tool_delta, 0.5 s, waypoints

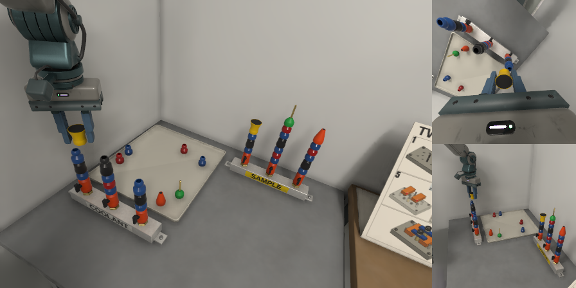R -246 314 393, 1 100 0, -96 1 -27, 32. Base. Camera 1335, 8 60 80, 99 -14 0

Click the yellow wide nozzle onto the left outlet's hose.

R501514502500500501490 B500500500
